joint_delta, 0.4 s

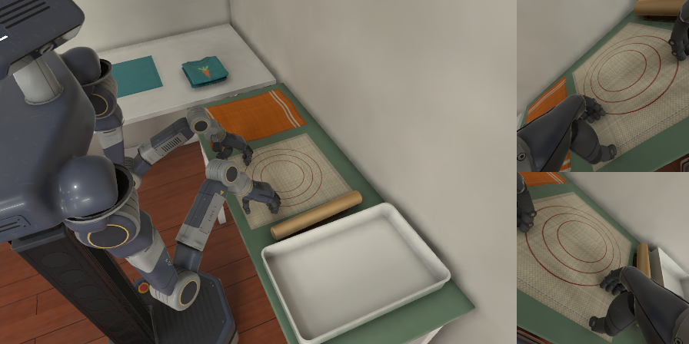R joints 4 13 -44 104 -11 -89 38, 421 -28 818, -9 0 -100, 100 1 -9, 57, tips 15 11 124, 21 83 125, 4 83 125, -12 83 122, -27 85 109. L joints -7 0 5 114 -1 -82 2, 420 184 818, -9 -1 -100, -100 0 9, 57, tips 15 -11 124, 21 -84 125, 4 -83 125, -12 -83 122, -27 -85 109. Torso joints 574. Base. Camera 221 -670 1681, 21 66 -72, 93 -36 -6

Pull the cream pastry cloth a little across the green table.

R498441488550460486499501t500500500i500500500m500500500r500500500l500500500 L497434495556500500509500t500500500i500501500m500500500r500500500l500500500 B500500500
